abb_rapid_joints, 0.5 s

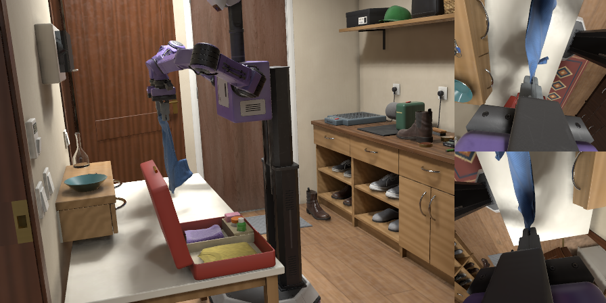R joints 129 36 65 118 -35 -92 8, 405 -92 380, 0 0 -100, 100 1 0, 3. L joints 119 42 75 119 -37 -102 15, 404 105 381, 0 0 -100, -100 -1 0, 4. Torso joints 808. Base. Camera 606 2077 619, -22 -96 -20, -97 24 -7
T_ROB_R: MoveAbsJ [129.0,36.2,65.4,117.5,-34.7,-92.0,8.3], vmax, fine, tool0;
T_ROB_R: g_MoveTo 3.1;
T_ROB_L: MoveAbsJ [119.3,41.7,75.3,119.1,-37.1,-101.6,15.4], vmax, fine, tool0;
T_ROB_L: g_MoveTo 3.7;
Set_torso [807.8];
Set_base [0.0,0.0,0.0];

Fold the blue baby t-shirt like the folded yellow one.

T_ROB_R: MoveAbsJ [128.9,36.1,65.4,117.3,-34.7,-92.1,8.1], vmax, fine, tool0;
T_ROB_R: g_MoveTo 2.3;
T_ROB_L: MoveAbsJ [119.2,41.7,75.3,118.9,-37.1,-101.7,15.4], vmax, fine, tool0;
T_ROB_L: g_MoveTo 2.6;
Set_base [0.2,0.0,0.0];
